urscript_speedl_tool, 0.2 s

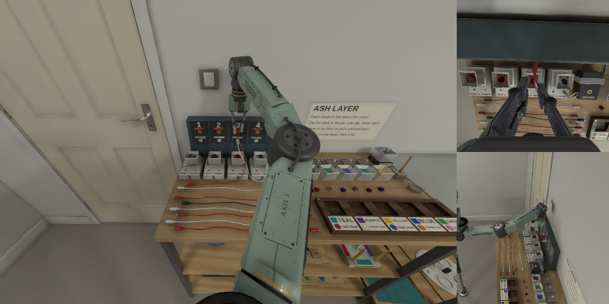R 44 332 638, 0 100 7, 100 0 1, 18. Base. Camera 1344, 0 59 81, 100 0 0

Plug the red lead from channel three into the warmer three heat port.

speedl(in_tool([-0.181, -0.078, -0.116, 0.03, -0.03, -0.39]), a=5)
rq_move(217)
set_base([0.000, 0.000, 0.00])
